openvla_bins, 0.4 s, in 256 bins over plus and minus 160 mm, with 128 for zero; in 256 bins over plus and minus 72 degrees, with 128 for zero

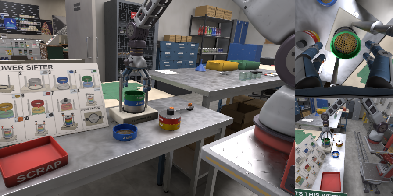R -58 -53 909, -6 95 29, -89 -18 42, 108, tips 18 -62 146, 18 62 147, -18 62 147, -18 -62 146. Base. Camera 382, 6 -95 -29

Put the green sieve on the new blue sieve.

123 152 140 128 128 128 220 128 128 128 128 128 128 128 128 128 128 128 128 128 128 128
